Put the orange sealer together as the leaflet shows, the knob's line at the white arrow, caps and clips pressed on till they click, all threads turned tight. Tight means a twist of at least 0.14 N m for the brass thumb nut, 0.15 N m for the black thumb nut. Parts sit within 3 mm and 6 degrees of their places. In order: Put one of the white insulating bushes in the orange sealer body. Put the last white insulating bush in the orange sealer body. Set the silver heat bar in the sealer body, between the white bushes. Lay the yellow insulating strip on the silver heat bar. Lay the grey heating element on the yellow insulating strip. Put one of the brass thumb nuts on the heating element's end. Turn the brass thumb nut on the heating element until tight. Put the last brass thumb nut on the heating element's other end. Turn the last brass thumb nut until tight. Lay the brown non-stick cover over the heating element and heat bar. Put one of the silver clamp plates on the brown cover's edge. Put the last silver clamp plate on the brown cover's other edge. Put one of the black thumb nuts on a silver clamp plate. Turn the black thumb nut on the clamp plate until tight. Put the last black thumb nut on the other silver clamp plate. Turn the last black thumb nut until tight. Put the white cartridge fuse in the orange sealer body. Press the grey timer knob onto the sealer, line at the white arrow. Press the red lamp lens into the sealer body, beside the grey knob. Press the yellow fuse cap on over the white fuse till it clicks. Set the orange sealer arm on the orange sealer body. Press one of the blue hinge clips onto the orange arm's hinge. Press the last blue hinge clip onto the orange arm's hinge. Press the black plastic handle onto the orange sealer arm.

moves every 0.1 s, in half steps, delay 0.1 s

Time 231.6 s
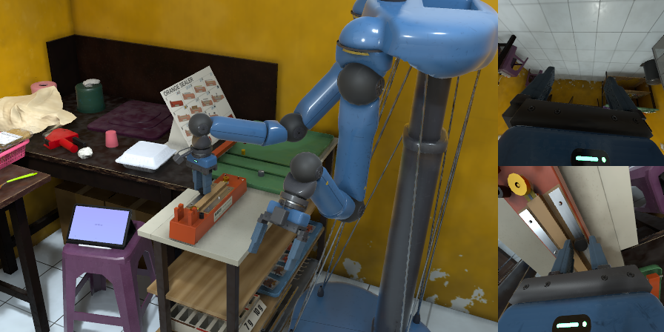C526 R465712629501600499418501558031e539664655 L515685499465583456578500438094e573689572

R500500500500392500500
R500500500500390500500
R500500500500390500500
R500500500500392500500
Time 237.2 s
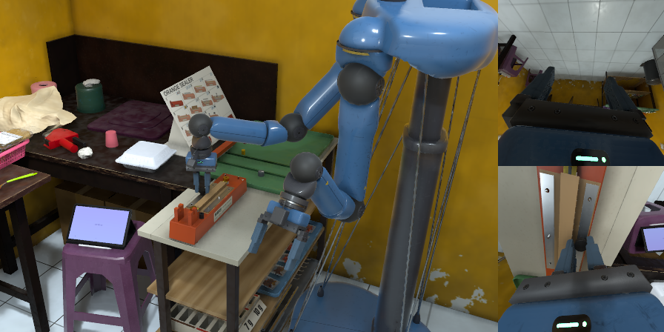C526 R465712629501600500400501509023e539664655 L515685499465583456578500438094e573689572

R502500501500502500510
R502500501500502500507
hold
hold
hold
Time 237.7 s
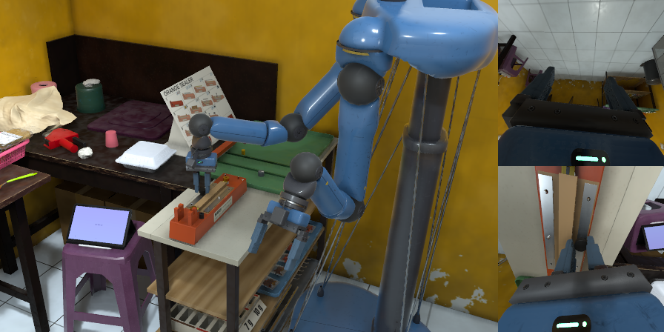C526 R465712629501600500400501510031e539664655 L515685499465583456578500438094e573689572

hold
hold
hold
R500484500
R500470500
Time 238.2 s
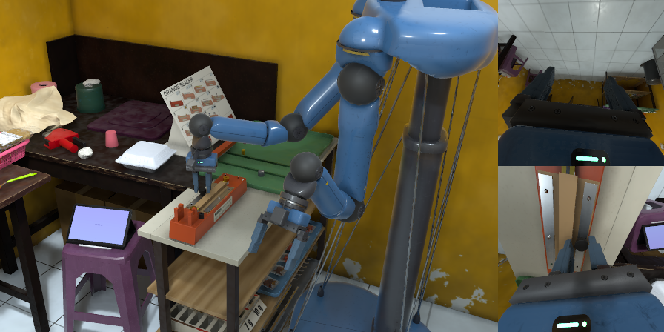C526 R465712629501600500401501510030e539664655 L515685499465583456578500438094e573689572

R500472500
R500480500
hold
R500496500
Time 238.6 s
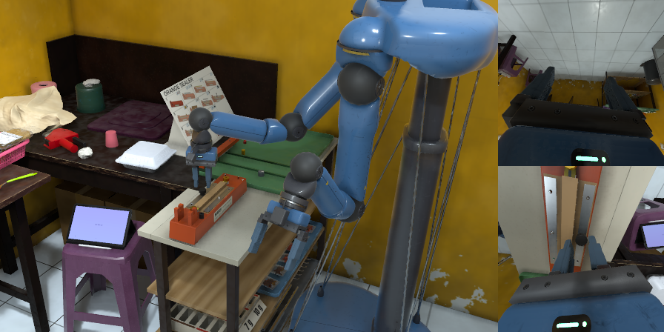C526 R465707629500600500401500510030e539664654 L515685499465583456578500438094e573689572

hold
hold
B500499500
B498492500
B496479500
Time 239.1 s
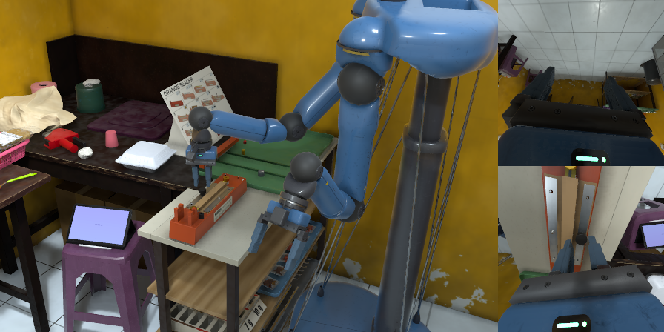C526 R465706629501600500401501510030e538663655 L515685499465583456578500438094e573689572

B494466500
B492457499
B491454499
B491457500
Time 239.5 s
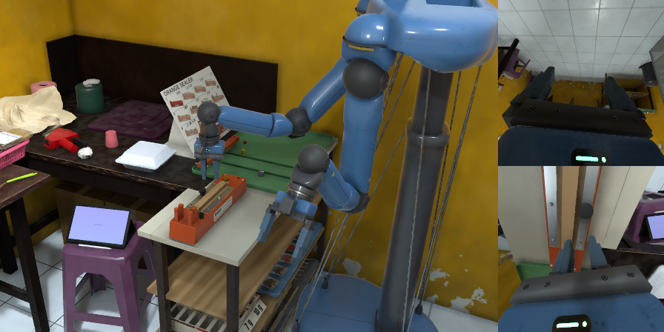C526 R472706644501600500401501510030e544663667 L521685514465583456578500438094e578689584

B493465500
B496477500
B499491500
hold
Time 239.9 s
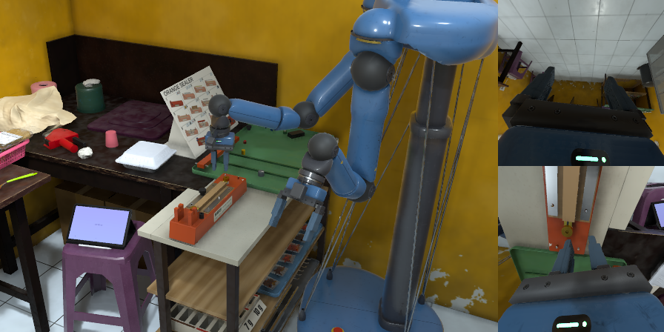C526 R478706657500600500401500510030e551664682 L528684527464582456578500438094e585689599

hold
hold
hold
hold
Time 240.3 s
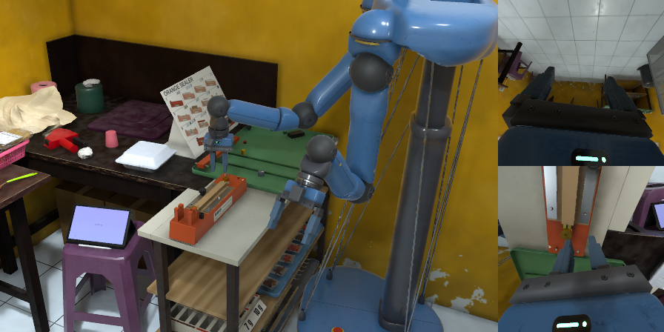C526 R477706656501600501401501510030e551663682 L527685526465583456578500438094e585689599

hold
hold
hold
R497502528500492500500
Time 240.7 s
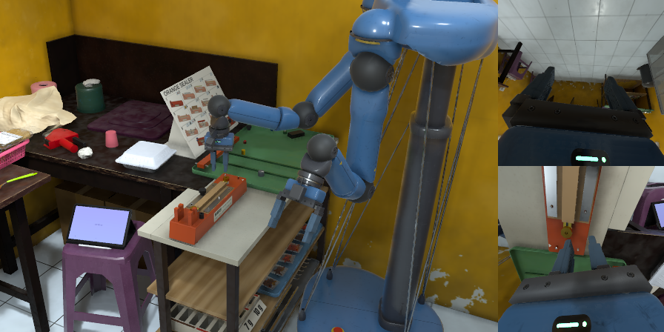C526 R477706657501600500401501510030e551663682 L527685527465583456578500438094e585689599

R497504562500482500500
R497506589500476500500
R496508604500474500500
R495508608500472500500
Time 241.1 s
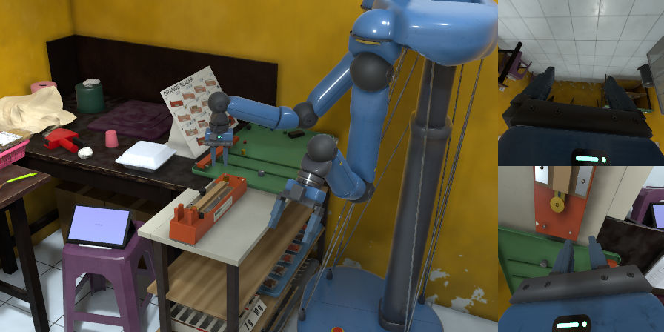C526 R477707671500600500400500496030e552666687 L527685527465583456578500438094e585689599

R497508608500472500506
R501506609500472500500
R505508611500472500500
R505508609500474500500
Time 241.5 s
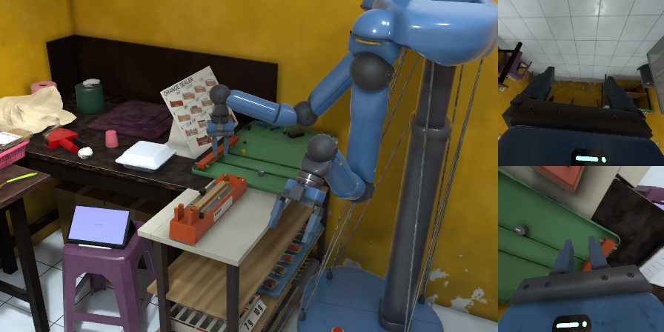C526 R476709696500600500403500474030e554669698 L527685526465583456578500438094e585689599

R508506607502474501500
R510506606502474501500
R512506607500474500500
R516508608500474500500
